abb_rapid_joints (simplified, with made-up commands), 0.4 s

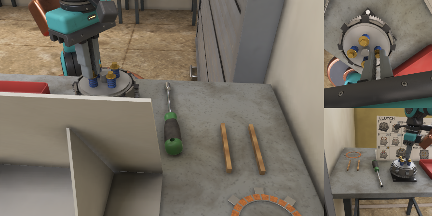R joints -18 -5 110 0 75 144, 576 162 111, 0 0 -100, 80 -60 0, 9. Camera 1064 285 391, -79 2 -61, 3 100 0
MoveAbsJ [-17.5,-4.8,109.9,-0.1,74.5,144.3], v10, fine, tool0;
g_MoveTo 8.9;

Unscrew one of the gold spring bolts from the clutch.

MoveAbsJ [-17.6,-4.6,110.3,-0.1,73.9,126.3], v10, fine, tool0;
g_MoveTo 0.0;
